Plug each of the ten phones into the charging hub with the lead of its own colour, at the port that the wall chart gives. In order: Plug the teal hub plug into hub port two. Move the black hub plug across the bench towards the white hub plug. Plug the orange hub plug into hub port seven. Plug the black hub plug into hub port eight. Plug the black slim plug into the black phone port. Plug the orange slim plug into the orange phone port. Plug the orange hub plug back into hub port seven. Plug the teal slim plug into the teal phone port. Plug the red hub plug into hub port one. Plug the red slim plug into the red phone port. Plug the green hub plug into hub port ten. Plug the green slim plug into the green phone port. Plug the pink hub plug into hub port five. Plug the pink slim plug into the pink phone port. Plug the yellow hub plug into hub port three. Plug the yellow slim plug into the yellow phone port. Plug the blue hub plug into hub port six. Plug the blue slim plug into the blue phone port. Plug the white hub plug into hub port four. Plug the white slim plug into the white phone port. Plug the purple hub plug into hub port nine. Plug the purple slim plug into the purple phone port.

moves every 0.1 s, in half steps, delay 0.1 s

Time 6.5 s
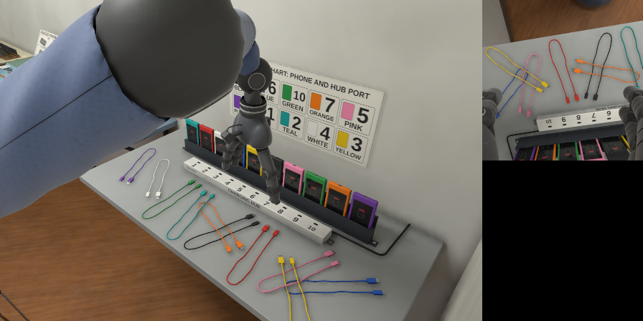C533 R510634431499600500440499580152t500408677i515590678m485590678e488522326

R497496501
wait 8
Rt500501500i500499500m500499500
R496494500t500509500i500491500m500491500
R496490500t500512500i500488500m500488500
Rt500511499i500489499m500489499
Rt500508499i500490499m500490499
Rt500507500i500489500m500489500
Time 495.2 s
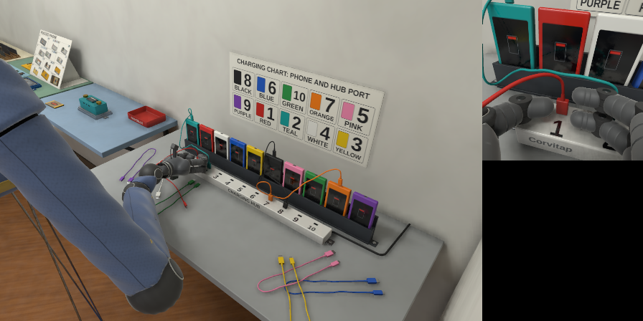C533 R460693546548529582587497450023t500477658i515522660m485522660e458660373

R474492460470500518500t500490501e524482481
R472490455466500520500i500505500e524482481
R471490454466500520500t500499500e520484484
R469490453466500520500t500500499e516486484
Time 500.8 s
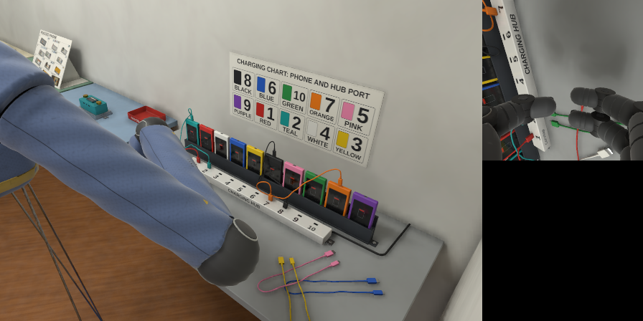C533 R459684480543579544432560458015t500481659i515518660m485518660e497624363

R493492505494490494500e452548462
R494492499494492494500e439556453
R496494495494492494500e457538467
R495492497495490493500e479514484
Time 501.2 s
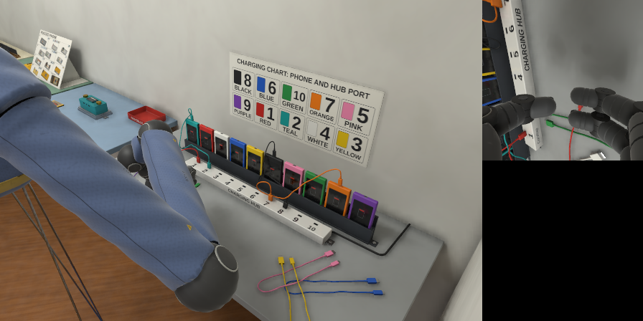C533 R459685480543579543438561450015t500481659i515518660m485518660e487633356

R495492502495490493500e487512491
R496492503494490494500e476518485
R495492502494490494500e469522481
R493492501495490493500e464524482
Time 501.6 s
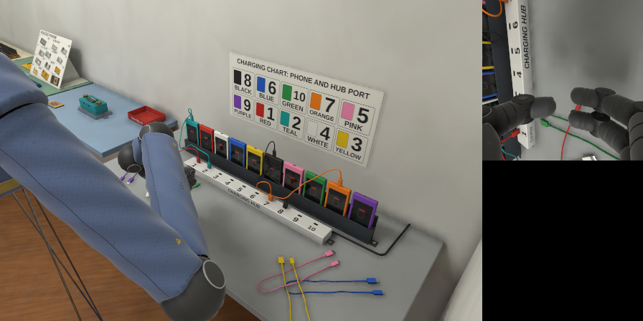C533 R459684479542580543445561443015t500481659i515518660m485518660e482638353

R494492499495490493500e459526484
R496492500494490494500e455530482
R495492502494490494500e452530483
R496494500492490493500e448534483
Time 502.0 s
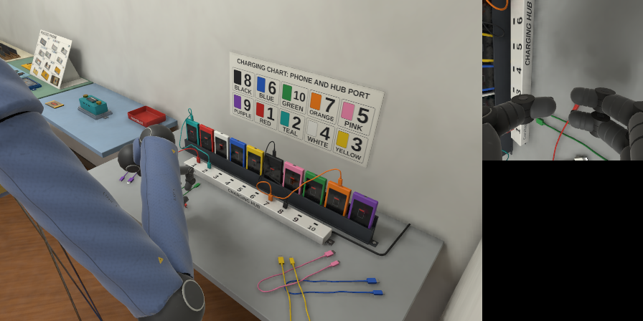C533 R459684479542580543452560436015t500481659i515518660m485518660e472645349

R496492500491488491500e420550483
R496492500490484490500e398562482
R496494500490482490500e395556488
R496494498490482490500e405544493
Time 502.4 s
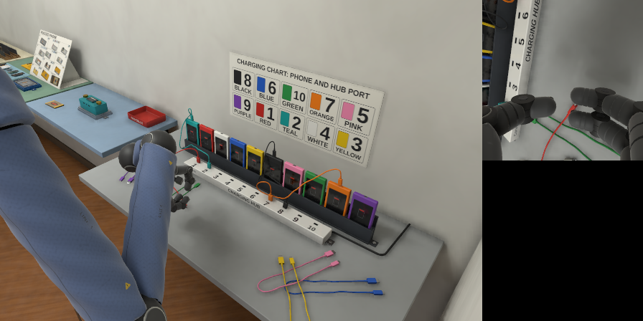C533 R460684479542580542462558428015t500481659i515518660m485518660e455656346

R497492501490482490500e413538500
R497492501488482489500e417534502
R497492501488482489500e423530503
R496492498490482490500e431524505
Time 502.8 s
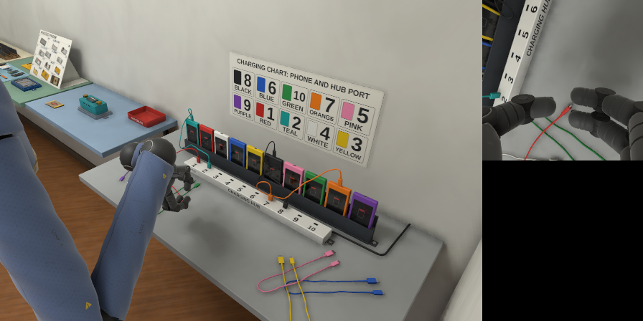C533 R460684478541581541476553419015t500481659i515518660m485518660e433666345

R498492499488482489500e426526509
R500494500484476487500e398530519
R498494499483472486500e382532528
R498492499481470485500e389524532
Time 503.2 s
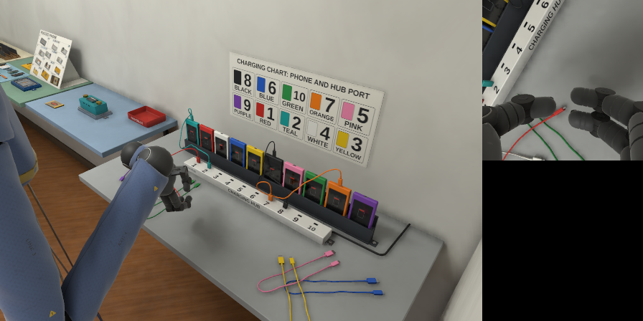C533 R460685478541582540494546411015t500481659i515518660m485518660e413673349

R498492499481468485500e407516531
R500494500483470486500e430508528
R501494498484474487500e446506523
R501494498487478491500e450506529
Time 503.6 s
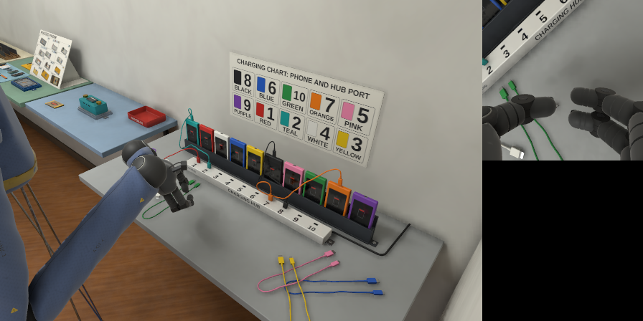C533 R460684477540584538518533407015t500481659i515518660m485518660e388677357

R500494500489482491500e443506546
R500494500490484492500e433506572
R498496499492490493500
R496496500496496498500
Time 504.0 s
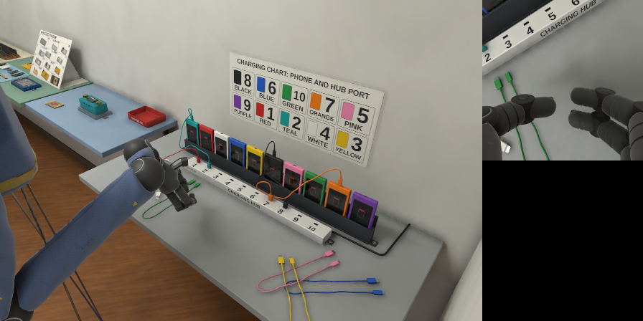C533 R461684477539584537532525409015t500481659i515518660m485518660e374679369

hold
hold
hold
R497498501
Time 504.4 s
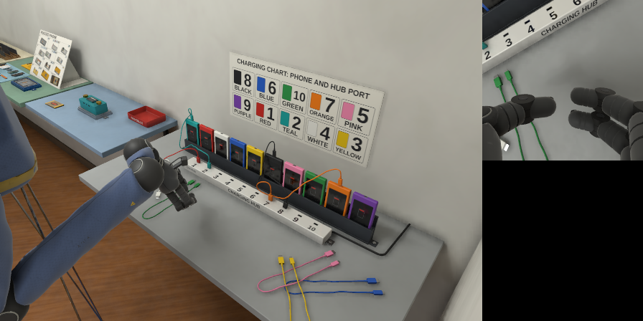C533 R461684477539585537533524409015t500481659i515518660m485518660e370679373

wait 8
R497498501
hold
R498498504
R497498505502502501500
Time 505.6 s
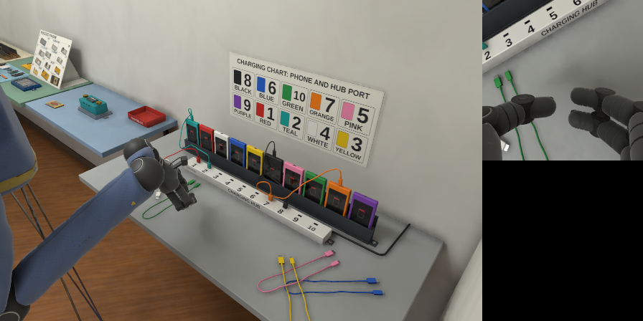C533 R461684477539585536532524409015t500481659i515518660m485518660e370679373

R498498508504502502500
R498498508505502503500
R497496510508502502500
R496496511508502502500
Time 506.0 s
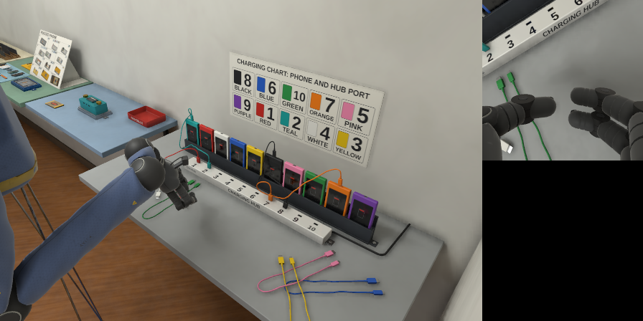C533 R461684478538584538531527409015t500481659i515518660m485518660e371679373

R499498511507504504500
R496498516508504507500
R495496518511504506500
R494496519511504506500
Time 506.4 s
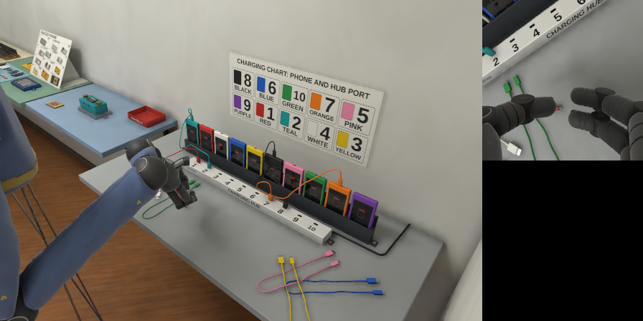C533 R461684481537583541528533410015t500481659i515518660m485518660e375679371

R498496515511504506500e531498481
R495498518511506509500e515500497
R494496519513506509500e528498486
R493498521513506509500e532496479
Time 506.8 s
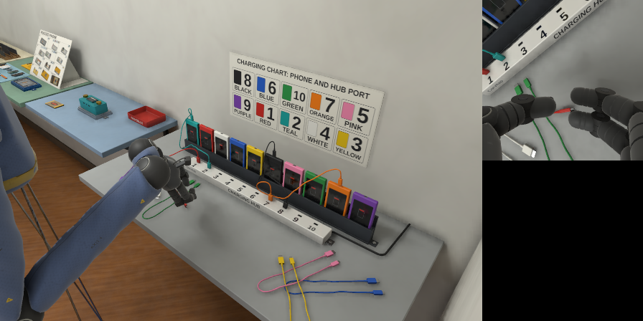C533 R460683485534582546522541411015t500481659i515518660m485518660e381679367

R493498521512506511500e533496477
R493498521514506512500e537496479
R493496521516506513500e540494477
R491498520515506515500e540494477
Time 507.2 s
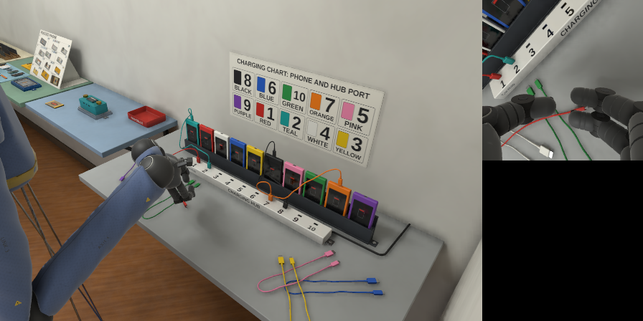C533 R459683490530580552514550415015t500481659i515518660m485518660e388679363

R491496520514508517500e543492476
R490496522514508517500e544490474
R488498521514508519500e548490472
R489498519514508519500e548490472
